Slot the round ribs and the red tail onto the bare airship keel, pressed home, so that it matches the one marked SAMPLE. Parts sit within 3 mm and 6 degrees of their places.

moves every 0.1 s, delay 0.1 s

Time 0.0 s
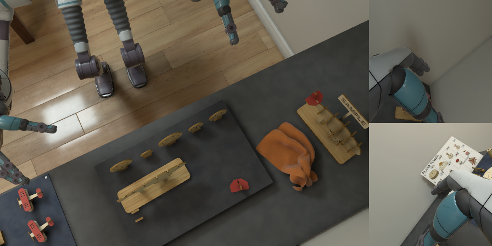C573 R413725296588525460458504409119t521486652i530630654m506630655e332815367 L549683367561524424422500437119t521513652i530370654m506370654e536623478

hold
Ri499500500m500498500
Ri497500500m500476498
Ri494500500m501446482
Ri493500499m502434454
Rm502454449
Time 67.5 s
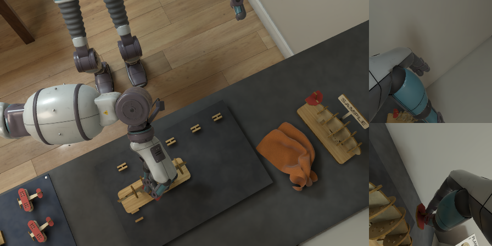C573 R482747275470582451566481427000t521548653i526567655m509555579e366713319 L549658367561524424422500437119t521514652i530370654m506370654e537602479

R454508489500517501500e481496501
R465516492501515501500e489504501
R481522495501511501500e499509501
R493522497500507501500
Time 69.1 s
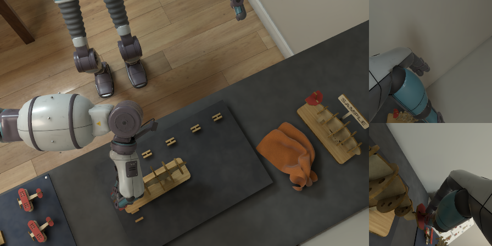C573 R460757271452579462538480410000t521548653i526567655m509555579e361716320 L549658367561524425422500437119t521514652i530370654m506370654e537601479

R500503500499502501500
R500501500
hold
hold
hold
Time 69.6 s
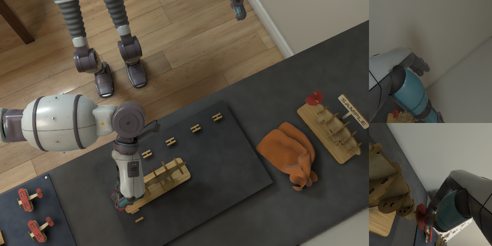C573 R460758271451579463537480409000t521548653i526567655m509555579e362716320 L549658367561524425422500437119t521514652i530370654m506370654e537601479

R500501500501499500500t503507498m500501500
R500502500
R500503500
R500503500
R500503500
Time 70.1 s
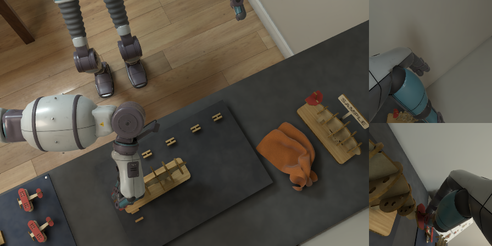C573 R460759271451579463538481409000t522548653i526567655m509556579e362717320 L549658367561524424422500437119t521514652i530370654m506370654e537602479

R500502500
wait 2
R500500500t501504499i500495499
R500499500t500499500i500499500
R500499500i500501500
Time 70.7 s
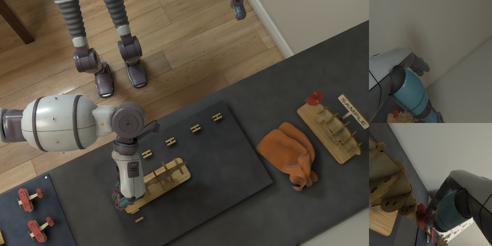C573 R460759271451579463538481409000t522548653i525567655m509556579e362717320 L549658367561524424422500437119t521514652i530370654m506370654e537602479

hold
Rt501500500i500501500
R500498500t500499500i500501500
R502488501t500495500i499505499m500500501e501492499
